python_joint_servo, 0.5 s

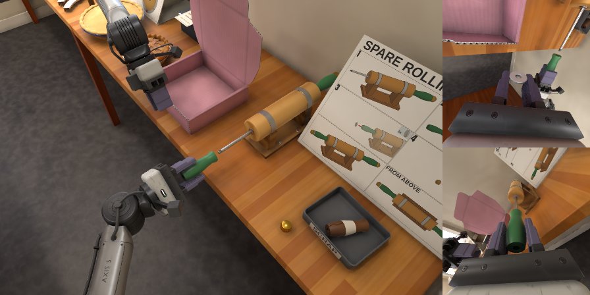R joints 16 49 -60 128 -53 -50 -44, 445 -168 85, 97 26 0, 18 -68 -71, 32. L joints 80 37 -96 121 -110 50 -77, 437 22 124, 15 -55 -82, 21 -79 57, 26. Torso joints 325. Base. Camera 360 -553 683, 22 56 -80, 92 -40 -2
right.servo_j([0.271, 0.861, -1.042, 2.232, -0.931, -0.881, -0.769])
right.gripper.move(0.032)
left.servo_j([1.400, 0.650, -1.672, 2.113, -1.922, 0.870, -1.346])
left.gripper.move(0.026)
torso.move(0.325)
base.move(0.000, 0.000, 0.000)

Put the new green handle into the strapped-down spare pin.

right.servo_j([0.312, 0.839, -1.054, 2.199, -0.905, -0.875, -0.776])
right.gripper.move(0.000)
left.gripper.move(0.023)
